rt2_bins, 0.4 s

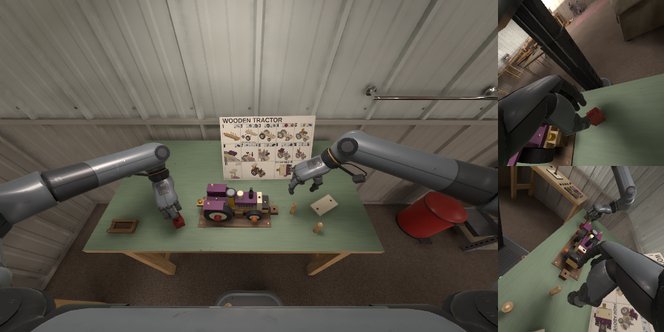R 461 -185 1007, -2 0 -100, -1 100 0, 37, tips 17 10 124, 27 82 125, 6 44 75, -13 40 67. L 420 292 923, 0 2 -100, 89 46 1, 23, tips 17 -27 123, 25 -67 124, 6 -67 124, -13 -40 67. Base. Head 0 50. Camera 127 0 1529, 64 0 -77, 0 -100 0

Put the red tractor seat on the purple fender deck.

0 128 128 128 128 128 128 157 128 128 128 128 128 128 128 128 128 128 128 128 128 128 118 128 128 127 196 128 128 128 128 128 128 128 129 128 128 128 128 128 128 128 128 128
